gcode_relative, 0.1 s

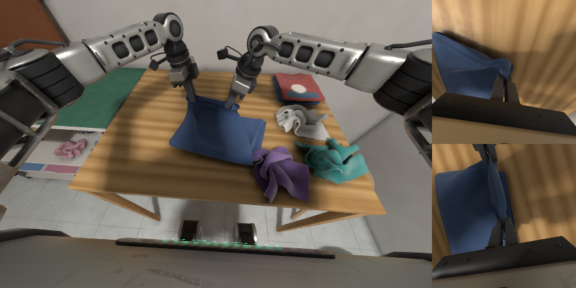R 531 -20 80, 4 34 -94, 98 -18 -2, 6. L 555 111 82, -6 -20 -98, 98 -18 -3, 5. Base. Head 3 55. Camera 112 4 422, 57 3 -82, 5 -100 0

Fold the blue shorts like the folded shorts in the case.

T1 G91 G1 X6.3 Y-1.2 Z-6.8 A0.1 B-0.3 C-0.2 S5.8
T2 G91 G1 X5.7 Y-1.1 Z-7.3 A0.0 B-0.3 C0.0 S1.8
